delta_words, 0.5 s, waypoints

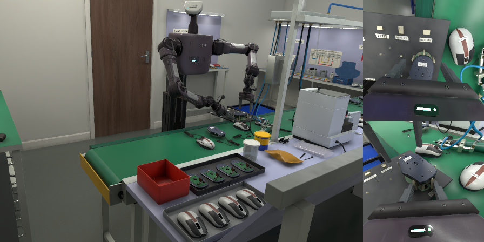R 407 614 2002, 87 49 -2, -2 -1 -100, 49. L 505 562 2046, 1 100 -2, 58 -2 -81, 92. Base. Camera 642, 2 32 95, 100 -6 0

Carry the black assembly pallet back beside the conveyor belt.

R down 1 tipaway 1 close 10 L down 13 B500500500
